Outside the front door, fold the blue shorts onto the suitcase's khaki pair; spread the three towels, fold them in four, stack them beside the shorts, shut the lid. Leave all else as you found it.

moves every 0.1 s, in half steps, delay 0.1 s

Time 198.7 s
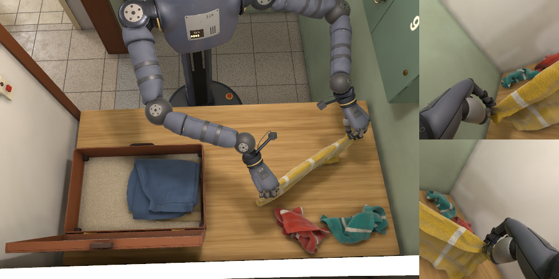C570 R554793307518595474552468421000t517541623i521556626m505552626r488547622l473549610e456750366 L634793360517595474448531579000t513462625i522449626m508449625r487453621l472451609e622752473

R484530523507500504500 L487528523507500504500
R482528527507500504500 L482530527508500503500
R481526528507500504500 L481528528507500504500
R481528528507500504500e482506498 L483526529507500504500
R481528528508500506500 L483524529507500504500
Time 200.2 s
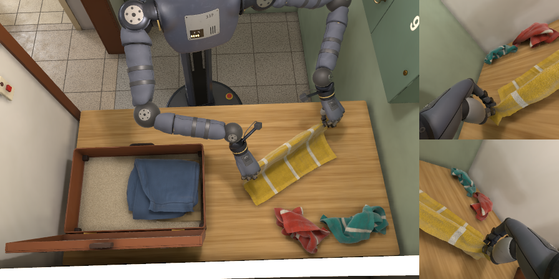C570 R539815331505600493555491417000t517540624i521555626m505552626r488547622l473549610e444760368 L619815384505600493445508583000t513462625i522450626m508449625r487453621l472451609e623747483

R479522531510500507500e486502500 L479520531510500507500
R480520533510500507500e487504501 L478520533510500507500
R479522531510500507500 L478520533508500506500
R479520531508500506500 L480520533508500506500
R478520533508500506500 L479520531510500507500
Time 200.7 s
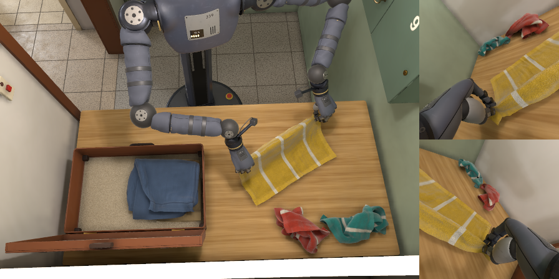C570 R534821340499600501555501416000t517540624i521555626m505552626r488547622l473549610e440762368 L613821393499600501445499583000t513462625i522450626m508449625r487453621l472451609e624744485

R478520533510500507500 L479520531510500507500
R479522531510500507500 L479520531508500506500
R479520531508500506500 L479520531508502506500
R482520531509500504500 L479520531508502506500
R483522529511500505500 L481522528509500504500
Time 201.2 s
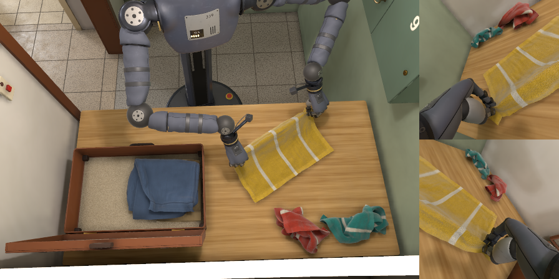C570 R528826349494599509554511417000t517540624i521555626m505552626r488547622l473549610e437765370 L607826401494599509446489583000t513462625i522450626m508449625r487453621l472451609e624743487

R484522523510500507500 L484524523510500507500
R489522517508500506500e502500501 L489524517510500507500
R494524508508500506500 L494524508508500506500
R499526502508500506500 L499524502508500506500
R504526498508500506500 L501524496508500506500
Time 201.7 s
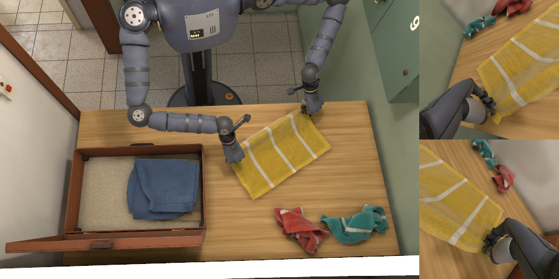C570 R525833354489598518553521418000t517540624i521555626m505552626r488547622l473549610e436766371 L604833406488598518446479582000t513462625i522450626m508449625r487453621l472451609e623745487

R505524496507500504500 L503524495507500504500
R503522495500500500500 L503524495500500500500
R503520495495500497500 L502520494495500497500
R503518495493500496500 L501518496493500496500
R503518495492500494500 L502516494492500494500
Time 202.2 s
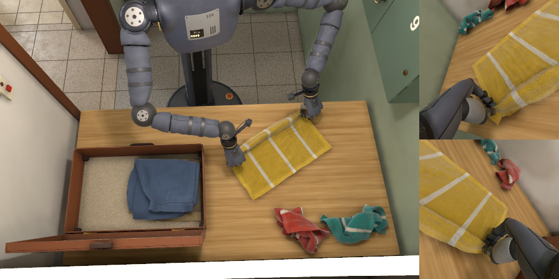C570 R526839353488598519553522418000t517540624i521555626m505552626r488547622l473549610e439768372 L605839405487597519447477581000t513462625i522450626m508449625r487453621l472451609e622751485

R506518494492500494500 L504518493492500494500
R504518493493500496500 L504518493492500494500
R503512495493500496500 L503514495493500496500
R502510497 L502510497495500497500
hold
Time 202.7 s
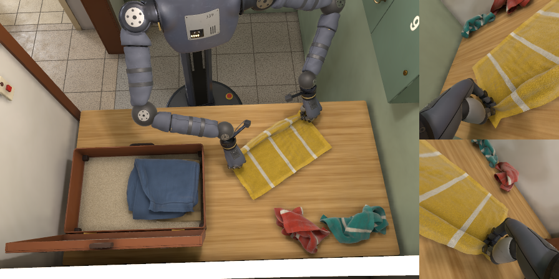C570 R527843351492599512554514417000t517540624i521555626m505552626r488547622l473549610e439771374 L606843403492599512446485583000t513462625i522450626m508449625r487453621l472451609e620754486

R500502500498500499500
hold
hold
R500500500498500499500 L499500502498500499500
R499502502495500497500 L499502502495500497500
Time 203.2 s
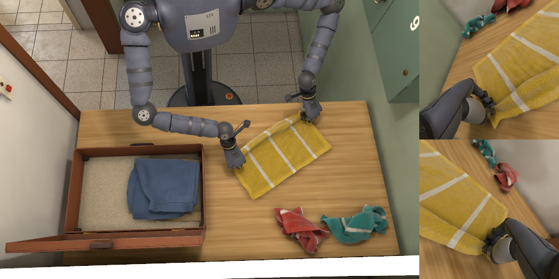C570 R527844351493599511554513417000t517540624i521555626m505552626r488547622l473549610e439772375 L606844403492599512446486583000t513462625i522450626m508449625r487453621l472451609e620755486

R498504503492500494500 L498504503492500494500
R497504505490500493500 L497506505490500493500
R495506504488500492500 L497506505488500492500e497502508
R495508504488500492500 L497506505488500492500
R497506505492500494500e491506503 L497506505490500493500
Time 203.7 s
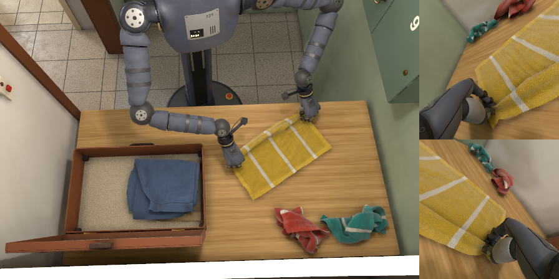C570 R527845352499600502555503417000t517541623i521556626m505552626r488547622l473549610e436774376 L605845404498600503445497583000t513462625i522450626m508449625r487453621l472451609e619755488

R498506503495500497500 L497506505493500496500
R499506502497500498500 L498506503
hold
hold
R496506502t504539477i498473487l499500500 L497508505t508455473
R494506506t502526486i499484492m499495496r499508501l498506501 L496508507t506468484i497515492m496505496r499492502l498493501
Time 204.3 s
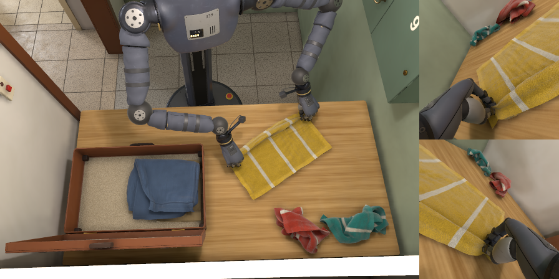C570 R527845352502600498555497417000t517541623i521556626m505552626r488547622l473549610e434775377 L605845404501600498445502584000t513462625i522450626m508449625r487453621l472451609e619756489

R494506508t499498499i500505499m498512500r499521502l497519501 L494506508t503497497i499492500m496488500r499482502l498482502
R494506508t498477501i499516499m499523500r499530501l500526500 L493506510t502519500i498475500m497477501r500473501l499475501
R494504508t497472501i499521499m500521500r500520500 L494506508t502526501i496474500m499481500r501481500l502477499
R494504506t498470501i499520499m500517500r501508498l501511499 L497504508t501529501i497476498m499484500r502491498
R496502507t499480499i500510500m500508500r501504498l501507499 L496502507t500520499i497484498m499490500r501493499l502493499
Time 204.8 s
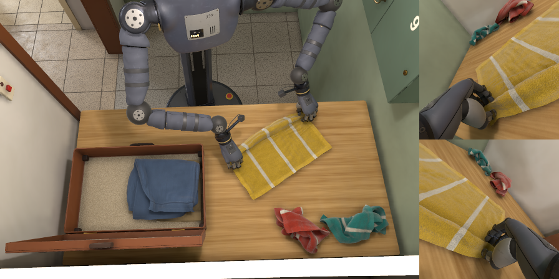C570 R526845354502600499555498416029t516526624i521569625m504571625r487574624l471573610e433776377 L604845406501600499445502584028t515473624i522431626m505430625r487429623l471427611e619756490

R496500507t499488499i500502500 L496502507t500513498i498490498m499493500r500495499
R496500507i500498500 L496502507i500499500m500495500
R496502507t500512500i500496499m500497499r500498500l501497500 L496500507t500489500i502504501m500501500r500502500l500503500
R496502507t502533496i500488498m500492498 L496500507t501470497i501514500m500508499
R496500507t504547488i500480496m500488497 L496502507t503455490i500521498m500513498r500502500
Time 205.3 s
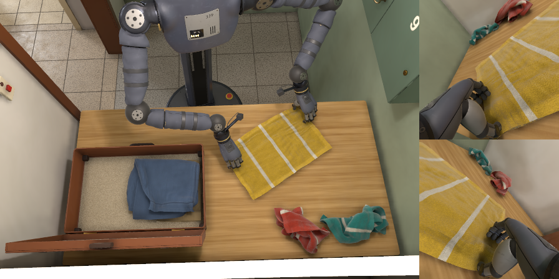C570 R524846356502600499555498416055t514508623i521578625m504578625r488577622l472579609e431776378 L603845407501600499445502584058t515492623i520417624m504419625r488423622l472421610e619755491

R497500505t504540486i499480496m500488498r500496500l500497500 L496502507t504457484i500522496m501513497
R497500505t502519493m500490499r500492500l500493500 L496500507t502476491i500515497m501511498r500505500l500505500
R496500507t500502501i500493499m500493500r500490500l500490500 L496500507t500495500i500507499m500508499r500509500l500509500
R494500508t500495504i500496500m500497501r500491500l500490500 L496500507t499503504i500505500m500504501r500509500l500509500
R494500508t499490505i500498501r500493500l500493500 L496500507t499508505i500503500m500502501r500507500l500507500
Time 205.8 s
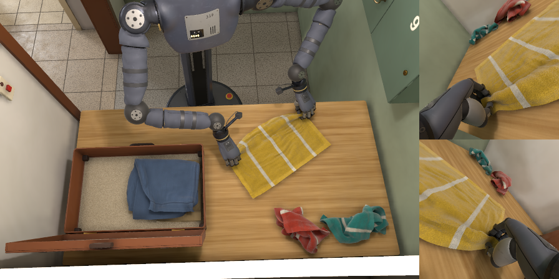C570 R523846357502600499555498416001t517547616i520563623m504564623r488568622l473570609e430777378 L602846409501600499445502583002t517451616i521434623m504435623r488429622l472428610e619755492

R496502507t499490505m500499501r500495500l500495500 L496500507t499509504i500501500r500505500l500505500
Rt499492504i500500501l500497500 L497500505t499508503r500504500l500504500
Rt499494503r500497500l500497500 Lt499506503i500499501m500501501
Lt499505502i500498501m500500501
R500500500m500499501r500498500l500498500 Lt500504502r500501500
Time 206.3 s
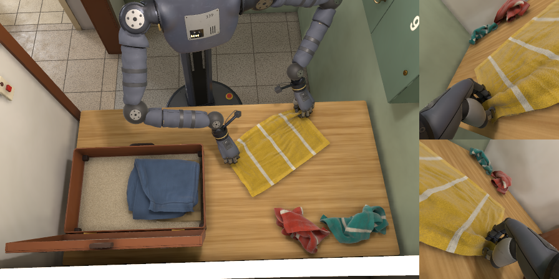C570 R522846358502600499555498416011t515536623i520562625m504562624r488560622l472562609e429777379 L601845410501600499445502584011t516462622i520436624m504436624r488438622l472436610e619754492

Rt500498500r500498500 Lm500501500r500502500l500501500
R500498500l500499500 L500498500
R500492500m500499500l500499500 L500492500t500502500l500502500
R500484500502500501500 L500484500502500501500
R500476500t500499501e502484487 L501476498t500505500i500501500m500498500r500498500l500499500
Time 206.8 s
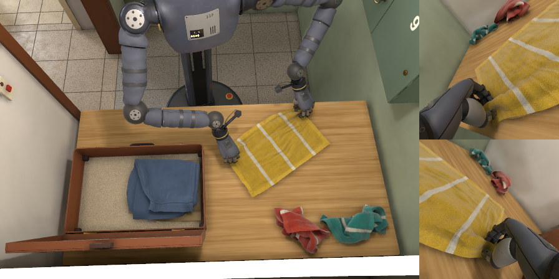C570 R522844359502600499555498417014t515533623i521562625m504561625r488557622l472559609e429777379 L601844411501600499445501584016t515466624i521434625m504437625r488440622l472438610e619753492

R502474494502500501500 L506474494t500512501i500493501m500490501r500490500l500490500
R505472486 L511474491502500501500t500516501i500488501m500486501r500483500l500482500
R508474477502500501500m500499500r500499500l500499500 L517472482t500513500m500488500l500485500
R512472467 L524472475r500491500l501491499
R514472461 L529472471
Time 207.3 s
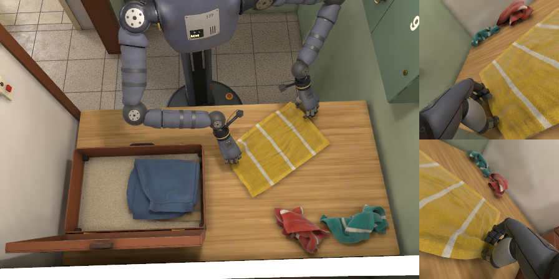C570 R524837355501600500555500416014t515532624i521562625m504561625r488557622l472558609e430773375 L604837408500600500445500584044t515482625i521423626m504424625r488424622l472422610e621748491

R516472458 L531472468
R516472455 L534472467
R515472457 L534472467
R513476463 L528476473
R512482472t500499500m500502500r500502500l500502500 L521482480
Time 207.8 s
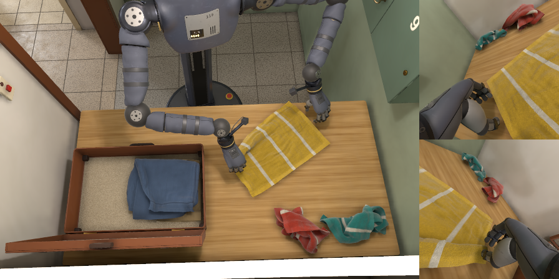C570 R528830344500600500555500416014t515532624i521562625m504560625r488556622l472558609e434768372 L613830399500600500445500584046t515484624i521422626m504422625r488422622l473420609e623745489

R506490484t500491500i500509501m500511500r500512500l500513500 L512490489
R501496496t500485500i500515501m500516500r500518500l500517501
Rm500514500e501494496
Rr500512500l501511499 L498500499
Rt500497500
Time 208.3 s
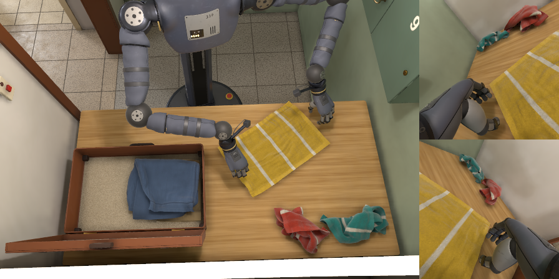C570 R529828341501600500555500417042t515518624i521576626m504576625r487573622l472575610e436766370 L615828397500600500445500584046t515484624i521422626m504422625r488422622l473420609e623745488

Rl500504499
hold
R500502500t500507500i500494500m500495500r500495500l500495500 L497502501t500494500i500506499m500505500r500505500l500506500
R502510504t500506500 L493510500
R504522508t500506500i500494500m500495500r500495500l500495500 L487522498498500499500i500506500m500505500r500505500l500506500
